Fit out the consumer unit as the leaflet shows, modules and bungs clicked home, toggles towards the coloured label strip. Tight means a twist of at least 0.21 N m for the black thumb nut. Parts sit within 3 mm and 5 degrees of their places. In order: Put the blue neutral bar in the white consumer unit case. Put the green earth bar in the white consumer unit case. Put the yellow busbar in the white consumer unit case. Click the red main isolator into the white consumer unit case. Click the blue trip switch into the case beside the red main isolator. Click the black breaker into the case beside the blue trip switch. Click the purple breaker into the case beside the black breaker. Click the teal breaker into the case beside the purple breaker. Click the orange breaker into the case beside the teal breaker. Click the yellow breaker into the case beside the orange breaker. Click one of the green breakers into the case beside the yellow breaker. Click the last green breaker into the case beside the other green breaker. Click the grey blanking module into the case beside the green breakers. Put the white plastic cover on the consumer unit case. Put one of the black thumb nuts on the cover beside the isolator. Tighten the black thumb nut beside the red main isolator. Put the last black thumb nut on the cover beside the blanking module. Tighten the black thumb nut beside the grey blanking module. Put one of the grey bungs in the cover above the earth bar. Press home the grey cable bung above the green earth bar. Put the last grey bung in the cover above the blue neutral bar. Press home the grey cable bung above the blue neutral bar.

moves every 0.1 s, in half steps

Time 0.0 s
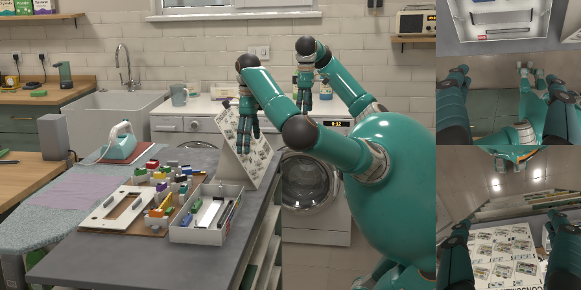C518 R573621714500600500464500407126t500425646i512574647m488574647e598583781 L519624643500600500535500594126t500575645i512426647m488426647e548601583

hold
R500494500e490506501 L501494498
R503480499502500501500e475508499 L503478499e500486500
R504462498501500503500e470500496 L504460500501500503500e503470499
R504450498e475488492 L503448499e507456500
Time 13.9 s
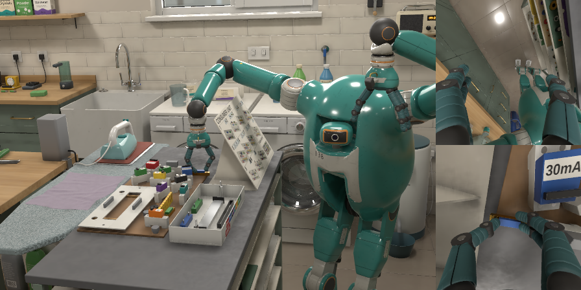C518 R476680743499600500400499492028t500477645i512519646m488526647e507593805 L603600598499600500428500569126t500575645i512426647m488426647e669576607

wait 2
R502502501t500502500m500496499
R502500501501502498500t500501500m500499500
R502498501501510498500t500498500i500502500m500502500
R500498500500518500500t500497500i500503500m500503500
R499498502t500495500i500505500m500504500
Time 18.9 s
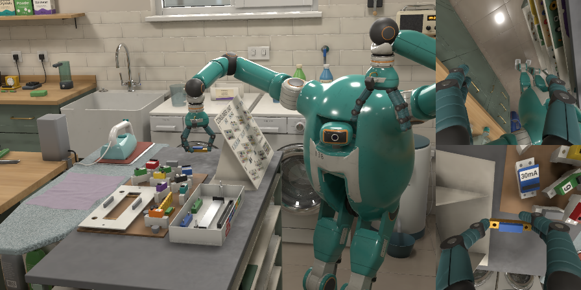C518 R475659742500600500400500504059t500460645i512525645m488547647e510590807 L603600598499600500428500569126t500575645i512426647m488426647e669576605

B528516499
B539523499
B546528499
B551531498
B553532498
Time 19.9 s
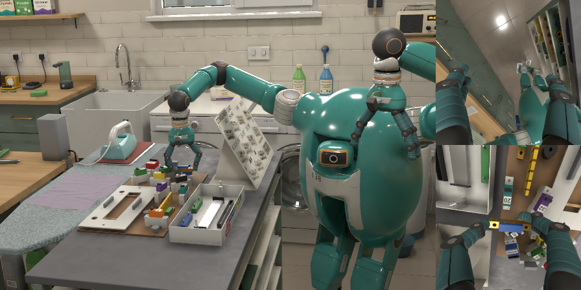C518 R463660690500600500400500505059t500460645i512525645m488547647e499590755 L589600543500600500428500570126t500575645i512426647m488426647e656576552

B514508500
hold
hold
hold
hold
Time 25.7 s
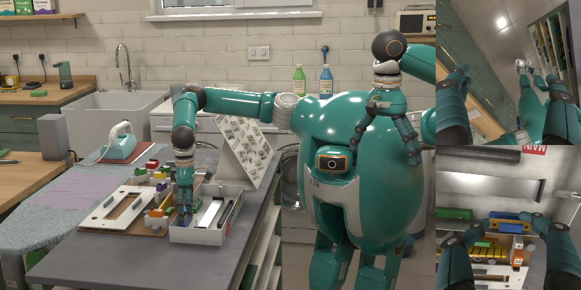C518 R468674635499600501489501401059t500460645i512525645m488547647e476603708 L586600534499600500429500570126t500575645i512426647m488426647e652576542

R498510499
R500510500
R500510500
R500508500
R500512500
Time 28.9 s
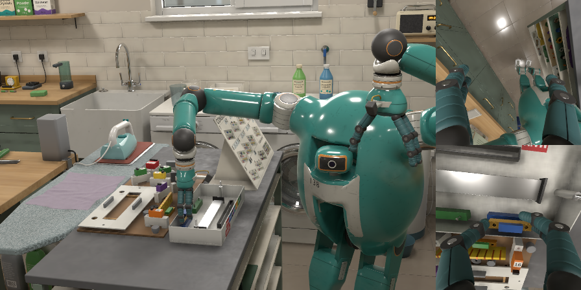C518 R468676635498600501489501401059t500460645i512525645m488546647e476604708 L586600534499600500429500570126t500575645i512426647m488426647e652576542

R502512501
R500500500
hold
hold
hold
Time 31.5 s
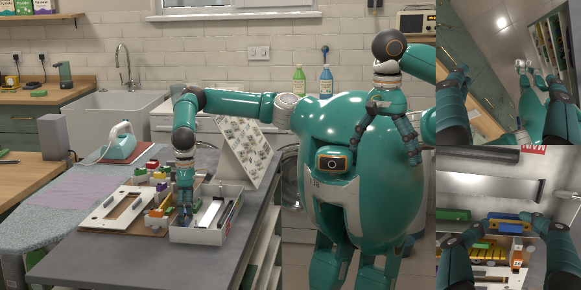C518 R468676635499600500489500401059t500460645i512525645m488546647e476603708 L586600534499600500429500570126t500575645i512426647m488426647e652576542

R500512500
R500512500
R500500500
hold
hold
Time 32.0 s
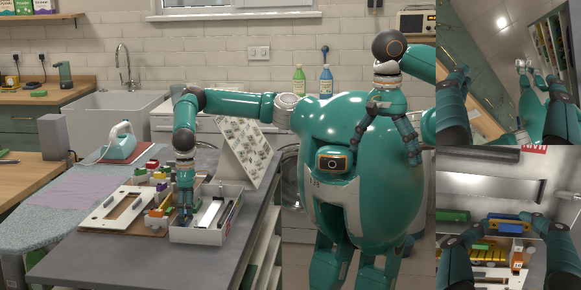C518 R468676635499600500489500401059t500460645i512525645m488546646e476604708 L586600534500600500428500570126t500575645i512426647m488426647e652576542

hold
hold
hold
R500498500
R500496500
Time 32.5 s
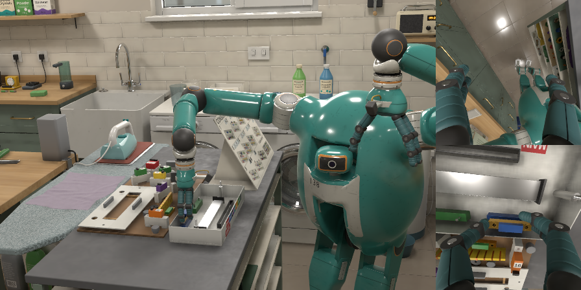C518 R468676635499600500489500401059t500460645i512525645m488546646e476604708 L586600534499600500429500570126t500575645i512426647m488426647e652576542

R498496503499500497500
R498496508500500493500
R496498510500502493500
R498500508500502496500
R500502504500500496500
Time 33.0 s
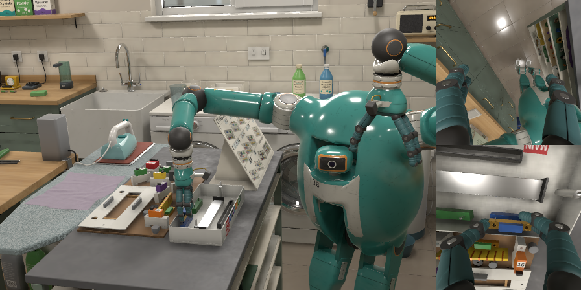C518 R468676637503600500488500401059t500460645i512525645m488546646e476604710 L586600534499600500429500570126t500575645i512426647m488426647e652576542

R501504503
R500508500500500500500
R500510500
R500510500
R500508500
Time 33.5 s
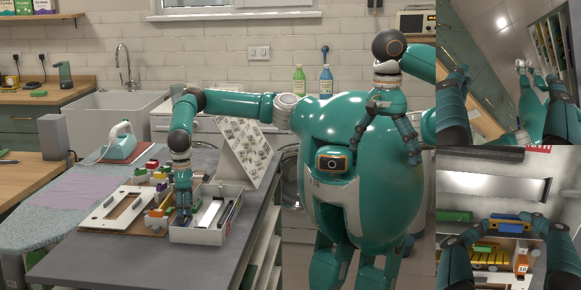C518 R468678637504600500488501401059t500460645i512525645m488546646e476605710 L586600534499600500428500570126t500575645i512426647m488426647e652576542

R500508500
R500508500
R500508500
hold
R500504500
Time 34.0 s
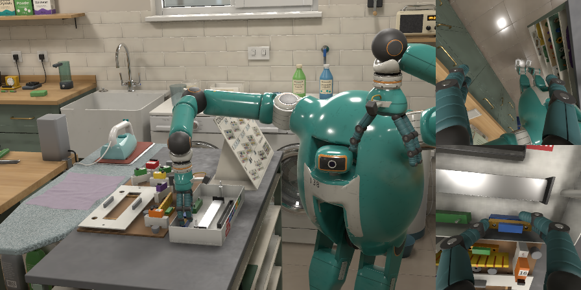C518 R468679637504600500488500401059t500460645i512525645m488546646e476605710 L586600534499600500429500570126t500575645i512426647m488426647e652576542

hold
hold
R500500500500500500500
hold
hold
hold
R500500500500500500500
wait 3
R500502500t500514498m500480498
R500504500503500499500t500506500m500492500
Rt500499500m500501500
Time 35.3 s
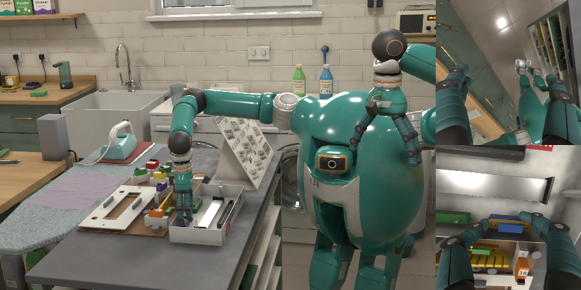C518 R468679637504600499488500401059t500460645i512525645m488546646e476605710 L586600534499600500429500570126t500575645i512426647m488426647e652576542

Rt500498500i500502500m500502500
R500502500t500497500i500504500m500503500
R500498500t500496500i500505500m500503500
R500484500t500490500i500518501m500510500
R499466502t500490500i500523501m500510500
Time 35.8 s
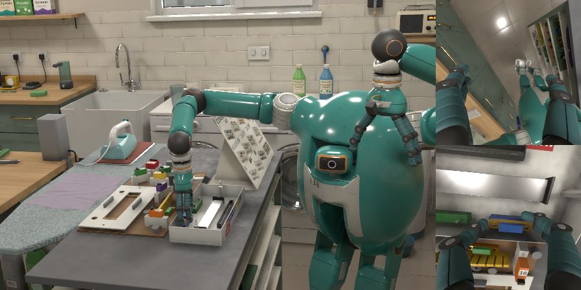C518 R468678637504600500488501401071t500454646i512531645m488552647e476605709 L586600534499600500429500570126t500575645i512426647m488426647e652576542

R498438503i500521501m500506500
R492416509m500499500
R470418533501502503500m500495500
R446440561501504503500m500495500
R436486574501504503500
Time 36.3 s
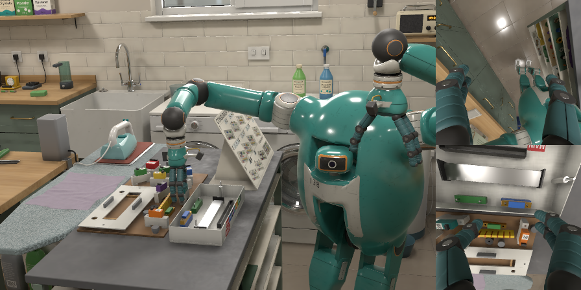C518 R462660644502600500487500401089t500447646i512552646m488554646e478598717 L586600534499600500429500570126t500575645i512426647m488426647e652576542

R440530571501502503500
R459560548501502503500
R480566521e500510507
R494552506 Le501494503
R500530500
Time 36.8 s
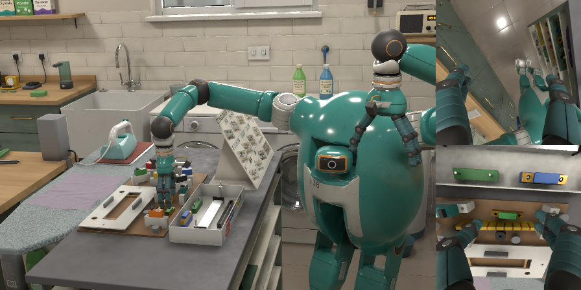C518 R453673655501600500485501401089t500446646i512552646m488553646e480600723 L586600534500600500428500570126t500575645i512426647m488426647e652576542

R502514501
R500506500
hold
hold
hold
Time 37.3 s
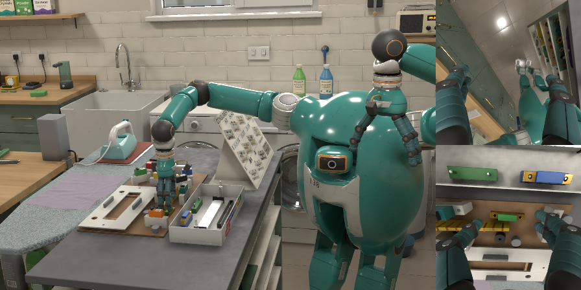C518 R453674655501600500485501401089t500446646i512552646m488553646e480601722 L586600534499600500428500570126t500575645i512426647m488426647e652576542

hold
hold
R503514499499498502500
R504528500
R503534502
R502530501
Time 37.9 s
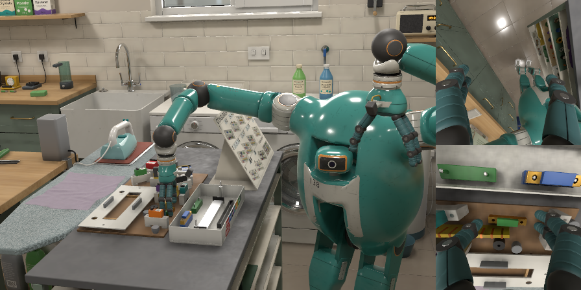C518 R453680655500600500486500401089t500446646i512552646m488553646e479602722 L586600534499600500429500570126t500575645i512426647m488426647e652576542

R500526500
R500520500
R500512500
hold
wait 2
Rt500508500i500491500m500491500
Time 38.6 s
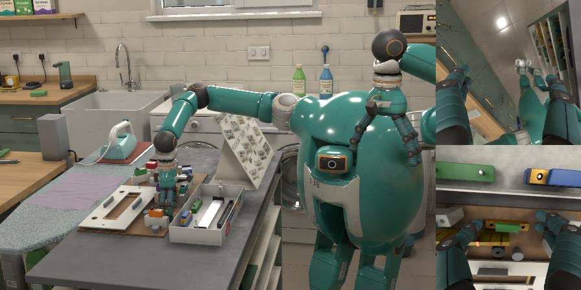C518 R453683655500600500486500401089t500446646i512552646m488553646e479604722 L586600534499600500429500570126t500575645i512426647m488426647e652576542

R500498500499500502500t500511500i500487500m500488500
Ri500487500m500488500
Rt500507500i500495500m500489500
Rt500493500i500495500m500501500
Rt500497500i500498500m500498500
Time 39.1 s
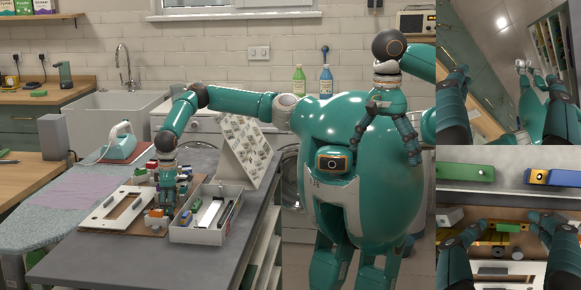C518 R453683655499600500486499401071t500454646i512540646m488543647e479604722 L586600534499600500428500570126t500575645i512426647m488426647e652576542

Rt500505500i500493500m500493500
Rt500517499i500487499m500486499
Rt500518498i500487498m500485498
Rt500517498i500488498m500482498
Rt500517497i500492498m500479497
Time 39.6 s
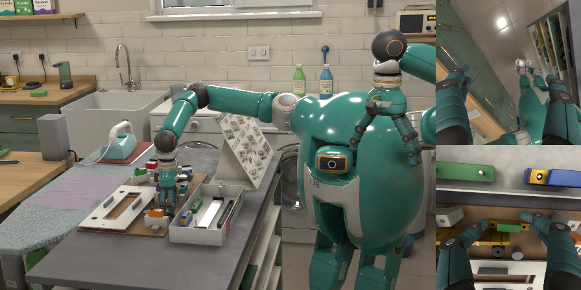C518 R453683655499600500486499401061t500457646i512526645m488544647e479604722 L586600534499600500428500570126t500575645i512426647m488426647e652576542

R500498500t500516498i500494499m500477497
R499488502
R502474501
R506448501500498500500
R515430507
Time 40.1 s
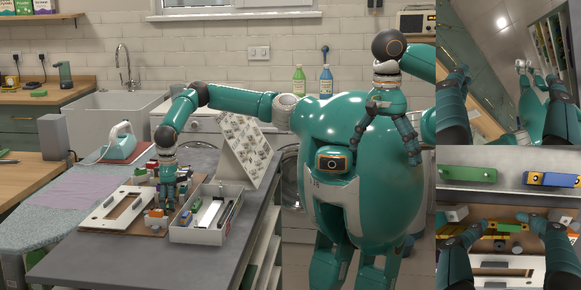C518 R454677655499600499487499401058t500457645i512520644m488544647e480602723 L586600534499600500429500570126t500575645i512426647m488426647e652576542

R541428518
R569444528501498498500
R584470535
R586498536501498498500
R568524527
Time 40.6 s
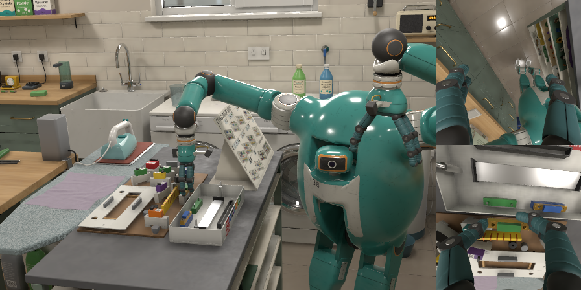C518 R471666662499600499488499401058t500457645i512520644m488544647e487595735 L586600534499600500428500570126t500575645i512426647m488426647e652576542

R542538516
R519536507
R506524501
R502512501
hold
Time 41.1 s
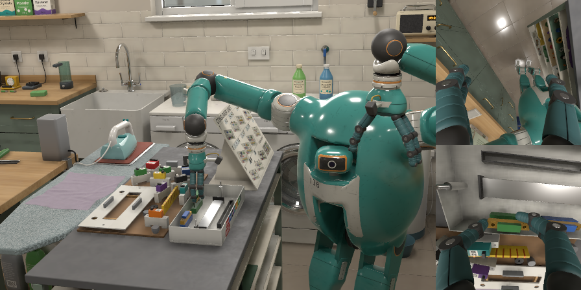C518 R477673664500600500489500401058t500457645i512520644m488544647e488596736 L586600534499600500429500570126t500575645i512426647m488426647e652576542

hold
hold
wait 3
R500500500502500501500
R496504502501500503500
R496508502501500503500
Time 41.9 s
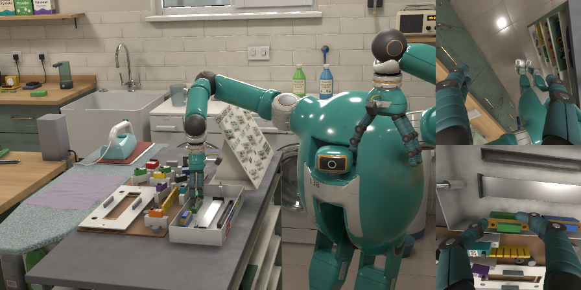C518 R476674665499600500489500401058t500457645i512520644m488544647e487596736 L586600534499600500428500570126t500575645i512426647m488426647e652576542

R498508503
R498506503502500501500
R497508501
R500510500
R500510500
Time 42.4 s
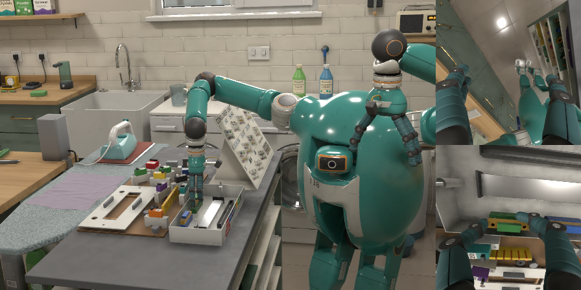C518 R476676665498600501489501401058t500457645i512520644m488544647e487596736 L586600534499600500428500570126t500575645i512426647m488426647e652576542

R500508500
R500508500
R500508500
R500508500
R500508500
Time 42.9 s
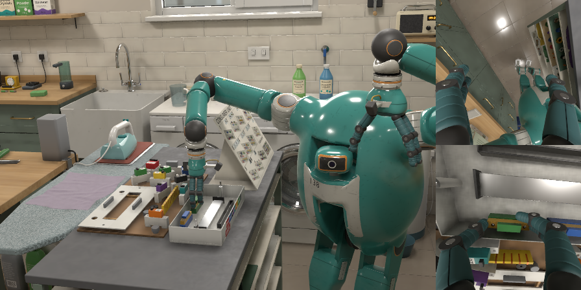C518 R476679665498600501489501401058t500457645i512520644m488544647e487597735 L586600534499600500428500570126t500575645i512426647m488426647e652576542

hold
hold
Rt500514498m500479497
R500502500500502500500t500506500m500490500
Rt500499500m500501500
Rt500498500i500502500m500502500
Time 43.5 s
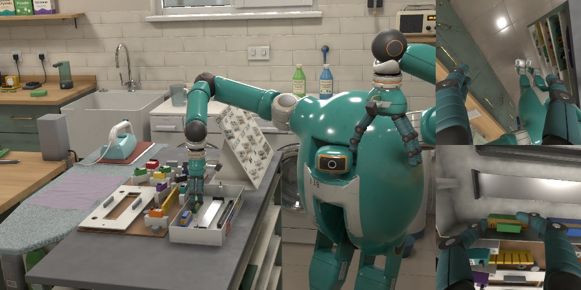C518 R476679665498600500488500401059t500456645i512520644m488544647e487597736 L586600534499600500428500570126t500575645i512426647m488426647e652576542

Rt500498500i500504500m500503500
R500498500502498501500t500497500i500505500m500504500
R500488500t500491500i500517502m500509500
R500474500i500526502m500509500
R500460500t500496500i500524502m500504500
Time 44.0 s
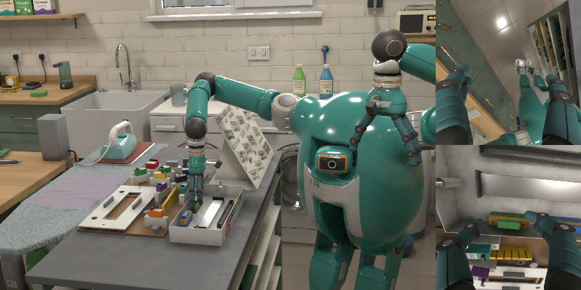C518 R476675665497600501489501401082t500447645i512539646m488554647e487597736 L586600534499600500429500570126t500575645i512426647m488426647e652576542

R500452500m500499500
R500460500i500507500m500496500
R500474500m500497500
R500488500
hold
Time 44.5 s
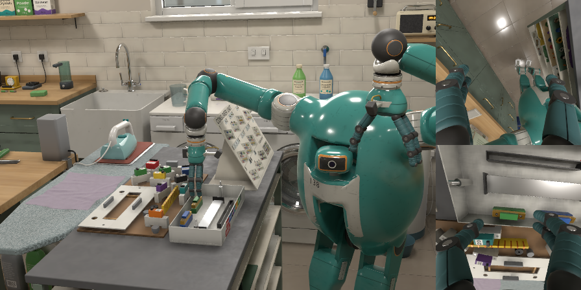C518 R476668665497600501489501401085t500448645i512550646m488551647e489594737 L586600534499600500428500570126t500575645i512426647m488426647e652576542

hold
R491490499498504499500t500504500i500495500m500496500
R482482498498512499500t500512500i500488500m500488500
R469488497500534500500i500488500m500488500
R460498497500556500500t500509500i500488500m500488500
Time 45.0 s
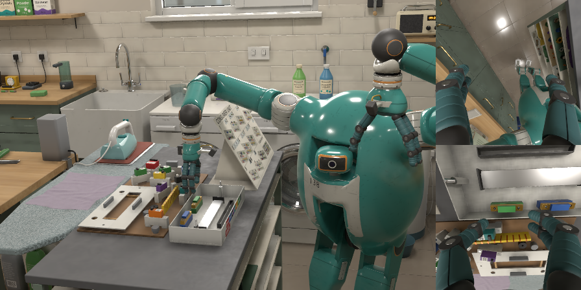C518 R471665665498600501471500404065t500458646i512540646m488541647e488594737 L586600534499600500428500570126t500575645i512426647m488426647e652576542

R456502494499570502500t500505500i500488500m500488500
R458500496499576502500t500505500i500488500m500488500e491500488
R460500497499580502500t500511500i500488500m500488500e491498488
R463500496498580503500t500512500i500495500m500495500e493500489
R464506497498580503500t500512500i500495500m500495500
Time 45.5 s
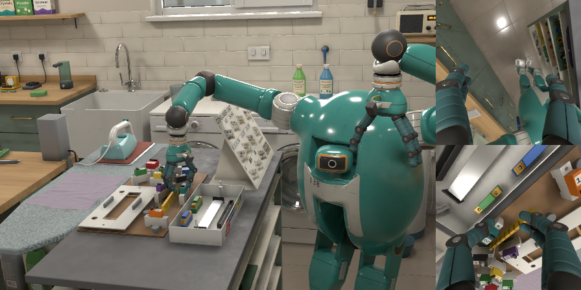C518 R461666664497600501419498441041t500468646i512526646m488527647e486595733 L586600534500600500428500570126t500575645i512426647m488426647e652575542

R461500495496580502500t500502500
R460500497496578502500t500505498i500492498m500491498
R460502497498574503500t500503499i500499499m500498499
R460502497498566503500t500510498i500495499m500495499
R464506497497552501500t500500501i500501501m500500501
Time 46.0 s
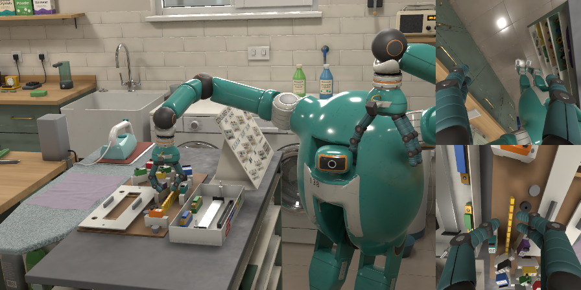C518 R449666663495600501401495512025t500479644i512520645m488521646e484597730 L586600534499600500428500570126t500575645i512426647m488426647e652575542

R476514497497530501500t500504499i500496500m500495499
R487518499499512502500t500497501i500503501m500502501
R496512500t500498501
hold
R500502500
